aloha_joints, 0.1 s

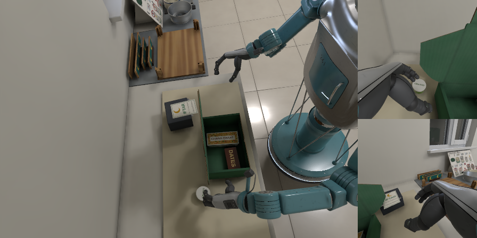R joints 33 15 -33 136 -13 -104 95, 511 -132 183, 55 44 -71, 63 -77 2, 58, tips 15 10 124, 21 83 125, 4 83 125. L joints 50 34 -14 73 60 -65 29, 660 303 104, 8 -64 -77, -97 -23 9, 72, tips 15 -4 125, 21 -90 126, 4 -92 125. Torso joints 246. Base. Camera 694 521 1001, 5 -52 -85, -97 18 -16
[0.871, 0.601, -0.249, 1.276, 1.052, -1.132, 0.499, 0.75, 0.015, -0.004, 0.125, 0.021, -0.090, 0.126, 0.004, -0.092, 0.125, 0.579, 0.261, -0.579, 2.381, -0.221, -1.823, 1.666, 0.60, 0.015, 0.010, 0.124, 0.021, 0.083, 0.125, 0.004, 0.083, 0.125, 0.246, 0.000, 0.000, 0.000]

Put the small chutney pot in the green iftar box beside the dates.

[1.057, 0.492, -0.335, 0.971, 0.995, -1.055, 0.320, 0.77, 0.016, -0.002, 0.124, 0.021, -0.091, 0.125, 0.004, -0.091, 0.125, 0.579, 0.261, -0.577, 2.381, -0.219, -1.823, 1.666, 0.60, 0.015, 0.011, 0.124, 0.021, 0.083, 0.125, 0.004, 0.083, 0.125, 0.246, 0.000, 0.000, 0.000]
